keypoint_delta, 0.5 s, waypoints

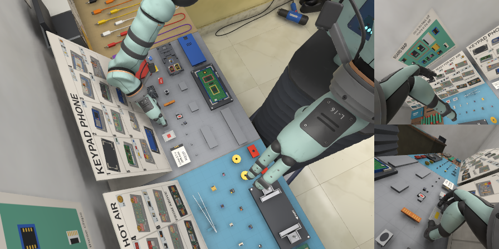R -91 792 320, 28 95 13, 42 0 -91, 25, tips 13 14 91, 13 65 92, 5 36 62. L 119 336 83, 0 100 0, 71 0 70, 81, tips 13 10 103, 18 -89 104, 3 -90 105. Base. Camera 799, -1 94 34, 100 1 0

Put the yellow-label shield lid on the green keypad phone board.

R500502501503500492497500504t501505500i501495500m500500500 L500500500500500499500500499 B500499501
